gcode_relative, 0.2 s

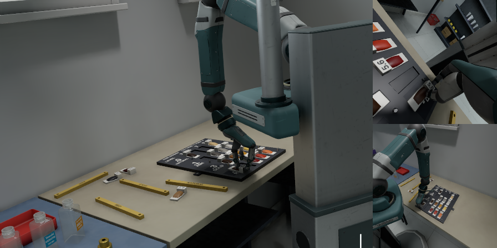R 284 105 36, 2 15 -99, -80 -60 -11, 6, tips 15 31 124, 16 61 125, 6 44 71. Base. Camera -978 708 582, 92 -31 -26, -34 -93 -11

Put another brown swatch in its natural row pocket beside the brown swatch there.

G91 G1 X0.0 Y0.2 Z3.0 A0.0 B0.0 C0.0 S0.0
M100 (middle) 0.0 0.2 -1.9
